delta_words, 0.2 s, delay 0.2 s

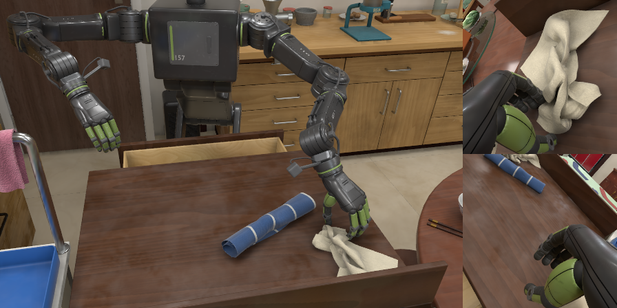R -316 580 952, 15 99 3, 66 -8 -74, 36, tips 15 21 124, 21 73 126, 4 72 125, -12 73 122, -28 75 109. L 271 691 746, 3 100 0, -68 2 73, 46, tips 15 -15 125, 21 -77 126, 4 -77 126, -13 -78 121, -28 -80 109. Base. Camera 1496, 1 54 84, 100 -1 0

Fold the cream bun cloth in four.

R right 0 close 1t500499500i500500500m500500500r500500500l500500500 L down 2 tipaway 0 close 18t500492500i500512500m500511500r500509500l500506500 B500500500
